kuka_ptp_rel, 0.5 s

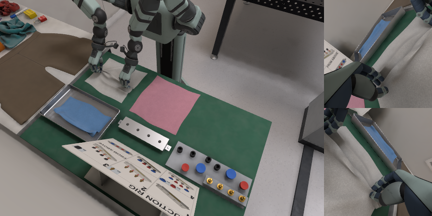R joints 131 31 51 139 61 24 10, 420 -148 25, -1 0 -100, 100 1 -1, 3, tips 12 34 104, 17 48 105, 3 52 105, -11 45 102. L joints 146 -10 43 129 39 13 35, 422 33 24, 1 0 -100, -100 -1 -1, 13, tips 12 -26 105, 18 -52 106, 3 -52 105, -11 -52 102. Torso joints 619. Base. Camera 868 515 802, -45 -27 -85, -51 86 -1

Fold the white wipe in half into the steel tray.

R: PTP_REL {A1 0.66, A2 0.03, A3 0.13, A4 0.83, A5 0.29, A6 -0.32, A7 0.77}
R: GRIP(45.4)
R: SET_thumb({thumb_x -0.3, thumb_y -28.3, thumb_z 1.1})
R: SET_index({index_x -0.5, index_y 25.6, index_z 2.0})
R: SET_middle({middle_x 0.0, middle_y 19.4, middle_z 1.2})
R: SET_ring({ring_x 0.0, ring_y 24.2, ring_z 1.7})
L: PTP_REL {A1 0.66, A2 -0.48, A3 0.51, A4 0.64, A5 0.57, A6 0.23, A7 0.97}
L: GRIP(30.3)
L: SET_thumb({thumb_x 0.0, thumb_y 9.7, thumb_z 0.2})
L: SET_index({index_x -0.2, index_y -10.4, index_z -0.7})
L: SET_middle({middle_x 0.0, middle_y -10.9, middle_z 0.0})
L: SET_ring({ring_x 0.0, ring_y -11.0, ring_z 0.0})
